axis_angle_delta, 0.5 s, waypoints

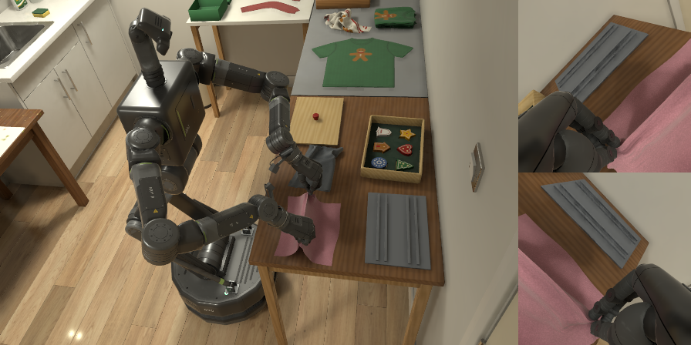R 487 -281 89, 0 0 -100, 98 20 0, 0, tips 16 37 125, 26 48 125, 7 50 125, -10 43 56, -22 42 51. L 488 -73 89, 0 -1 -100, -98 22 -1, 0, tips 15 -41 124, 24 -49 125, 6 -42 122, -10 -43 56, -22 -42 51. Base. Camera 664 -1050 1232, -24 66 -72, 97 20 -14

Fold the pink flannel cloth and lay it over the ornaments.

right position: 0.3 2.8 6.7; rotation: -0.16 0.13 -0.98 0.3; thumb: 0.2 2.6 -1.1; index: -0.5 -1.1 -0.5; middle: -0.2 -0.9 -0.5; ring: 0.0 0.0 0.0; little: 0.1 -0.1 0.1
left position: 0.5 3.2 6.7; rotation: 0.99 0.15 0.02 0.2; gripper: 0.1; thumb: 0.2 -2.2 -1.0; index: -0.4 1.2 -0.5; middle: 0.0 0.5 -0.3; ring: 0.0 0.0 0.0; little: 0.1 0.0 0.0
base: 0.0 0.0 0.0
